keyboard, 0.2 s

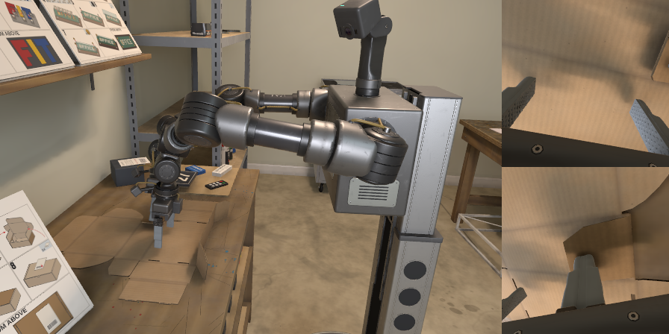R -291 584 1108, -12 90 -41, 5 42 91, 0. L -237 587 1018, -9 100 1, 9 0 100, 110. Base. Camera 1437, 1 35 94, 100 -3 0

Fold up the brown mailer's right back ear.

R> d4 r20 w6 i3 e1 j2 L> d7 r28 s19 i1 j1 x37
